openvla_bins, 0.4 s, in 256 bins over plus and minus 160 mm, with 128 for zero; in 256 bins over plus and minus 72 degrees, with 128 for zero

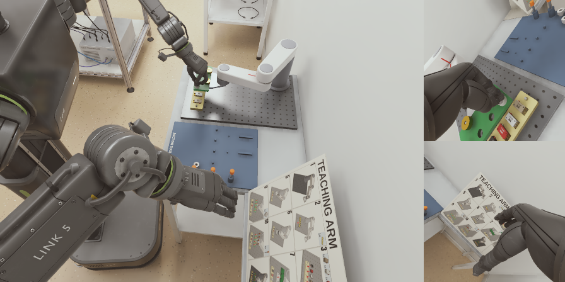R -18 105 477, -2 57 82, 100 -3 5, 81, tips 13 -10 103, 18 89 104, 3 90 105, -11 90 102, -24 88 86. L -53 -212 980, -1 57 82, -90 -37 24, 0, tips 10 -37 102, 19 -35 103, 4 -45 103, -9 -34 50, -18 -34 45. Base. Camera 807, 2 -57 -82

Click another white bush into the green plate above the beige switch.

128 128 128 128 128 128 255 128 128 128 128 128 128 128 128 128 128 128 128 128 128 128 129 122 120 128 129 128 1 132 107 115 125 138 123 128 139 121 128 127 127 128 127 128 128 128 128
